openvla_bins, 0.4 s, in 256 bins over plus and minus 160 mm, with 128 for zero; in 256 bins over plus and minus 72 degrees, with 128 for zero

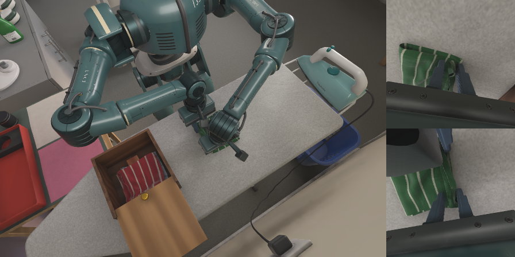R 25 -5 748, 14 55 82, -86 48 -18, 24. L 74 58 715, -1 32 95, -86 48 -17, 24. Base. Camera 813, -6 -44 -90

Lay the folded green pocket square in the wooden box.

127 123 117 128 128 128 55 132 117 116 128 127 123 96 128 128 128
